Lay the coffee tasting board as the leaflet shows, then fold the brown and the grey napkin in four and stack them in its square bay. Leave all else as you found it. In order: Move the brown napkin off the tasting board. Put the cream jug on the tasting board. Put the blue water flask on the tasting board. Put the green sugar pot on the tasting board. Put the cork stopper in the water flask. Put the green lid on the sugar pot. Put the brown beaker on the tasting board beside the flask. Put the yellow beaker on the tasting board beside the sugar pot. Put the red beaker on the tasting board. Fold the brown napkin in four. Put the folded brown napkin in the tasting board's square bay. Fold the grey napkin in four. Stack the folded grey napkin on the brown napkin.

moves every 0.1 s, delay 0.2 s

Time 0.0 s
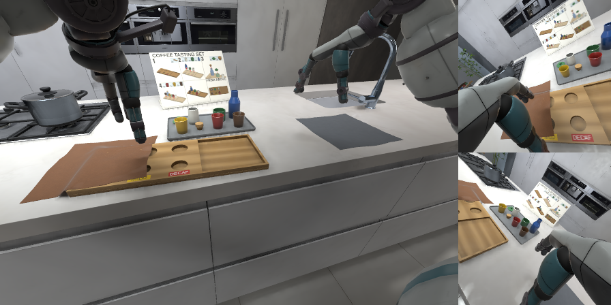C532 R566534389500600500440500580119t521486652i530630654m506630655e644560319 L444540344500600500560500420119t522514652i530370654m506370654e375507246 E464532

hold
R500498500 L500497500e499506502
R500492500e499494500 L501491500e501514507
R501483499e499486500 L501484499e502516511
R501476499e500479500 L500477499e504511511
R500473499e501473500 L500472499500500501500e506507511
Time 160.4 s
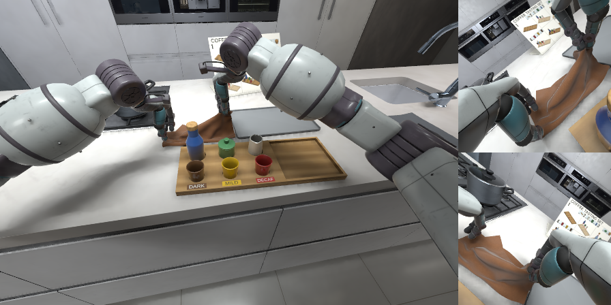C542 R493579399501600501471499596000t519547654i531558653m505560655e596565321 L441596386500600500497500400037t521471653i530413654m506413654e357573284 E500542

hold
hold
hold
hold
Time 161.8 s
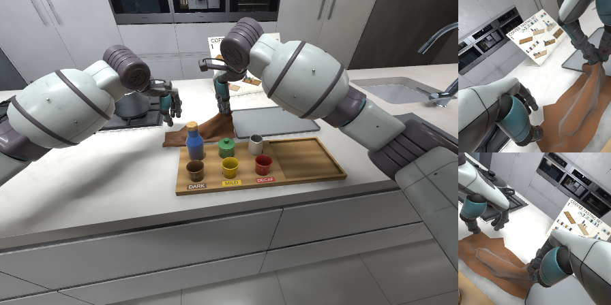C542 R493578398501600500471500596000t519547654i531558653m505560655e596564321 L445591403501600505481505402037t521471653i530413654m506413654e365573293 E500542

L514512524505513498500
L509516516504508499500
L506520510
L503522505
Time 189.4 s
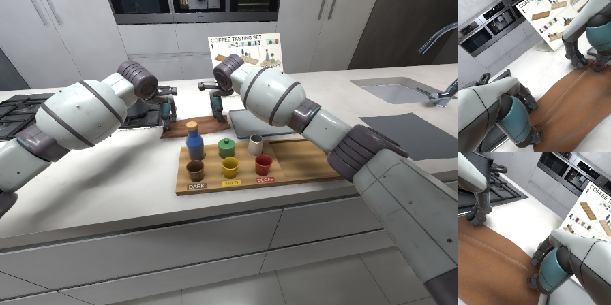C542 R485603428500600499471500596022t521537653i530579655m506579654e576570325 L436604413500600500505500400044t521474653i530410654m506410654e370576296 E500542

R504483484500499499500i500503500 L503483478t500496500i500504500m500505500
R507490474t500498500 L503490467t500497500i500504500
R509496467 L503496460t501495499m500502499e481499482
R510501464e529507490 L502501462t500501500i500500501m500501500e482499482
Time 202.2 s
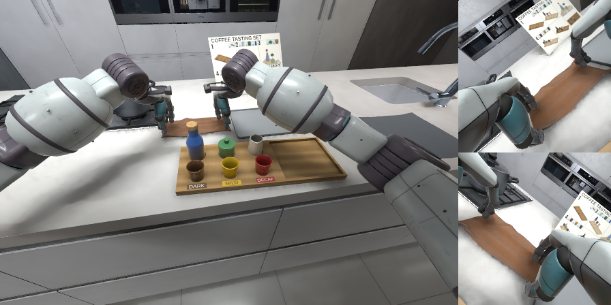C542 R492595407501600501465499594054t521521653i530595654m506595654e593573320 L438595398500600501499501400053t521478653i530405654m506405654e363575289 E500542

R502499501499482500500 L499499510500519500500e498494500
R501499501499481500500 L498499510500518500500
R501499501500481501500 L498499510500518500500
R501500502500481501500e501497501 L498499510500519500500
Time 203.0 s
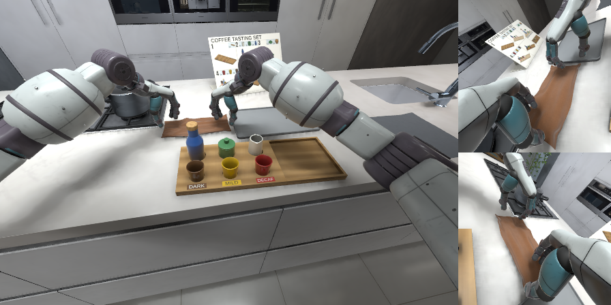C542 R493594408500600501423499564054t521521653i530595654m506595654e596571319 L436595406500600501450500414053t521479653i530405654m506405654e363572291 E500542

R501499501499481500500 L498499510500519500500
R501499502499482500500 L499499510500519500500
R501500502499482500500 L499499511500518500500
R501499502500481500500 L499498511499518500500
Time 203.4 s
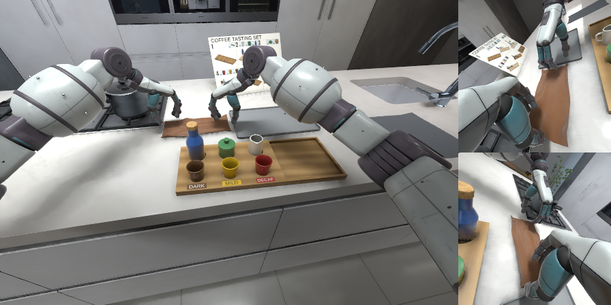C542 R494594408500600501409500541054t521521653i530595654m506595654e593571320 L436594410500600501429501430053t521479653i530405654m506405654e367572295 E500542

R502499501500481500500 L499498510499518500500
R501498501499481500500e485490507 L499498510500519501500
R501499502499482499500 L498499510500519501500
R501498502500482499500 L498499510500518501500
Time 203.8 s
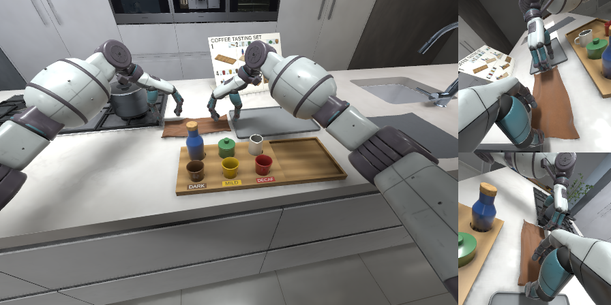C542 R494593409500600501401499512054t521521653i530595654m506595654e586569323 L436594414500600500411500454053t521479653i530405654m506405654e376569304 E500542

R501500501500483500500 L499499510500517500500
R501499501499485500500 L499499509500514500500
R501499501499489499500 L499498507500511501500
R500499500500493499500 L500500503499506501500
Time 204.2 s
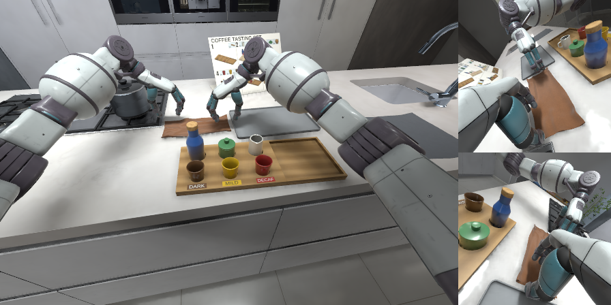C542 R495593409499600501400499490054t521521653i530595654m506595654e581566325 L435593418501600501403501475053t521479653i530405654m506405654e383567309 E500542

R500500500 L500500501
L500500500500500501500
hold
hold
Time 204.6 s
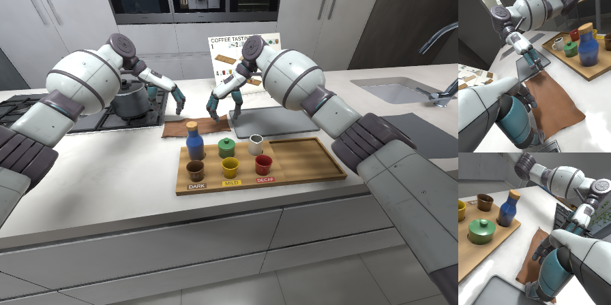C542 R495593410500600501402500482054t521521653i530595654m506595654e577564327 L435593419500600500402500482053t521479653i530405654m506405654e388564313 E500542

R491501499 L507501501e501497502
R479503497 L517502503
R465504494 L529503505
R458505493499501500500 L536505507
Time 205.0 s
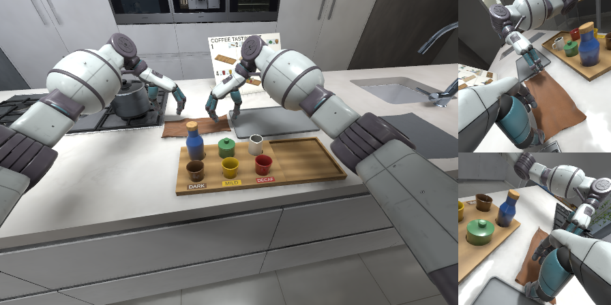C542 R492593409500600501402500482054t521521653i530595654m506595654e576564327 L437593419500600500402500482053t521479653i530405654m506405654e388564313 E500542

R454505492e474500504 L539505508
R454506492e474499504 L539505507
R460505493 L534504506
R468504494 L527503504
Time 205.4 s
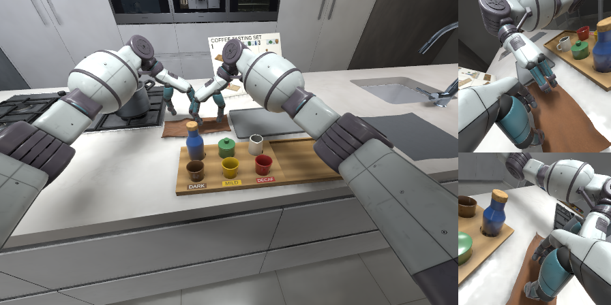C542 R476595406500600499401500483054t521521653i530595654m506595654e567565328 L451595422499600500402499482053t521479653i530405654m506405654e395564316 E500542

R480502497 L515501503
L507501501
hold
hold
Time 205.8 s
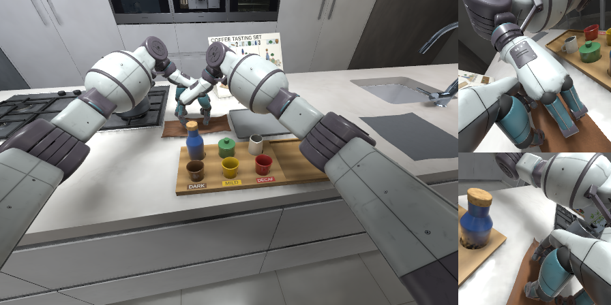C542 R464596404500600500401500483054t521521653i530595654m506595654e558565329 L460596424499600500402499482053t521479653i530405654m506405654e402564320 E500542

hold
R503506500 L500507500
R508514501 L500516500500501499500
R511520501 L500524500
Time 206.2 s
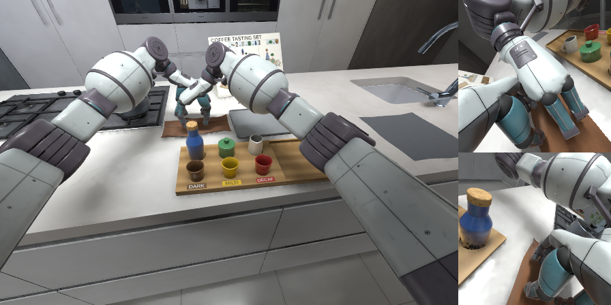C542 R464596404500600500401500483054t521521653i530595654m506595654e558565329 L460596424499600500402500482053t521479653i530405654m506405654e402564319 E500542

R511520502500500501500 L501524500
R507516501 L500518499
R504510501 L500510499
R501508500 L499507500
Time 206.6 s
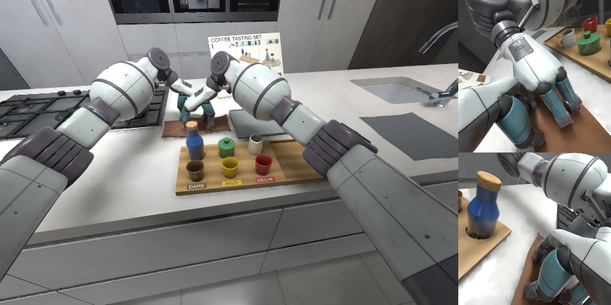C542 R468603405499600500402499483054t521521653i530595654m506595654e561569328 L461605424500600500401500483053t521479653i530405654m506405654e402569318 E500542

R500507501 L499507501500500500500t501501500
hold
Rt502499501i500500501 Lt502501500m500499500
R500506501m500500501 Lm500499501
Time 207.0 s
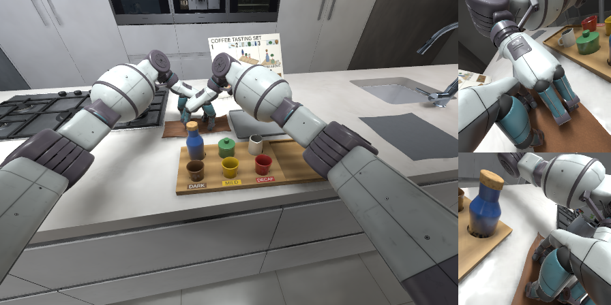C542 R468604405499600500402499483053t520521653i530595654m506595654e561570328 L461605424501600501401501483053t520479653i530405654m506405654e402570319 E500542

Rt502498501 L500506502
Ri500501500 Lt502501501m500499501
Lt502501501i500499501m500498501
Rt502499500
hold
Rt502500500i499500500m500499500 Lt502500500i500501500m500499500
Rt501504500i500496500m500496500 Lt501496500i500505500m500504500
Rt500505500i500495500m500495500 Lt500495500i500506500m500505500
Rt500505500i500495500m500495500 Li500506500m500505500
